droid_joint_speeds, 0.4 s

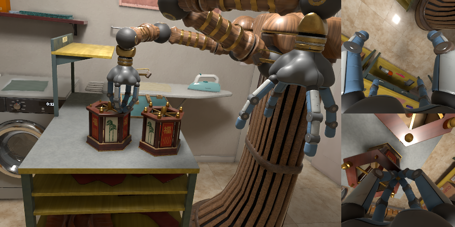R joints 1 96 -94 80 96 -85 4, 655 193 190, 2 2 -100, 26 97 2, 8, tips 0 -14 177, 14 0 177, 0 14 177, -14 0 177. L joints 10 110 75 126 -115 -90 -49, 200 656 340, 0 0 -100, 0 -100 0, 195, tips 0 110 179, 110 0 179, 0 -110 179, -110 0 179. Torso joints 328. Base. Camera 511 1218 544, -6 -94 -33, -99 2 10

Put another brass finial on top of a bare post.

[0.01, 0.06, 0.08, 0.02, 0.04, -0.08, 0.01, 0.95, 0.000, -0.041, 0.021, 0.064, 0.000, 0.037, 0.001, 0.062, 0.036, -0.065, 0.000, 0.039, 0.01, 0.01, -0.01, 0.02, -0.01, 0.00, -0.03, 0.00, 0.000, 0.000, 0.000, 0.000, 0.000, 0.000, 0.000, 0.000, 0.000, 0.000, 0.000, 0.000, 0.001, 0.000, 0.000, 0.000]
